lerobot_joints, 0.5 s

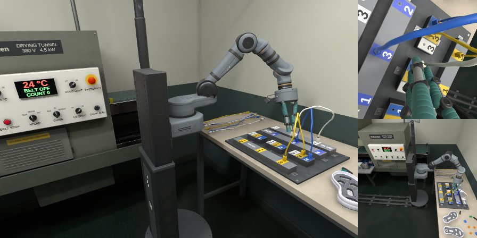R joints -1 30 33 101 -46 53 -5, 515 -292 979, -11 -36 -92, -25 -89 38, 17. Torso joints 792. Base. Camera -355 -874 1385, 39 86 -34, 90 -43 -5
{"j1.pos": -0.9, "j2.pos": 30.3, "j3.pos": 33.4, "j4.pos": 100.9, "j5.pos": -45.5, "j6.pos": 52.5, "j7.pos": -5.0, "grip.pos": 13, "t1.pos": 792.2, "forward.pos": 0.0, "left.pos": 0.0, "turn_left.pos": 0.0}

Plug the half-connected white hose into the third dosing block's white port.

{"j1.pos": -3.9, "j2.pos": 36.8, "j3.pos": 39.0, "j4.pos": 104.7, "j5.pos": -64.7, "j6.pos": 44.2, "j7.pos": 13.3, "grip.pos": 0, "t1.pos": 792.2, "forward.pos": 0.1, "left.pos": -0.1, "turn_left.pos": 0.0}
